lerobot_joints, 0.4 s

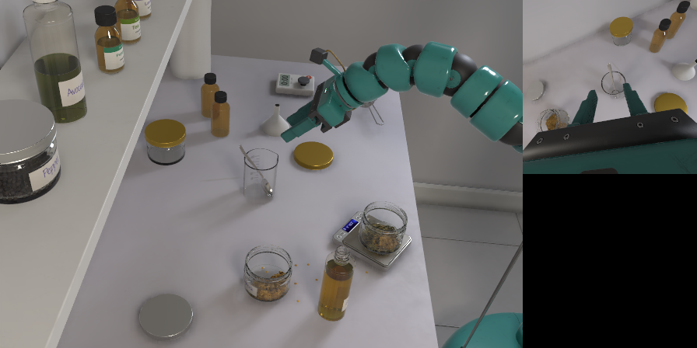R joints 45 1 -28 31 -45 -24 -22, 507 -532 948, 43 -55 -72, -80 -59 -3, 47. Torso joints 810. Camera 1225 169 1665, -52 -56 -64, -76 64 5
{"j1.pos": 44.7, "j2.pos": 0.8, "j3.pos": -28.1, "j4.pos": 31.5, "j5.pos": -45.2, "j6.pos": -23.5, "j7.pos": -21.7, "grip.pos": 43, "t1.pos": 809.6}

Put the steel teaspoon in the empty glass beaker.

{"j1.pos": 39.7, "j2.pos": 1.5, "j3.pos": -27.6, "j4.pos": 33.1, "j5.pos": -47.7, "j6.pos": -25.1, "j7.pos": -21.1, "grip.pos": 100, "t1.pos": 809.6}
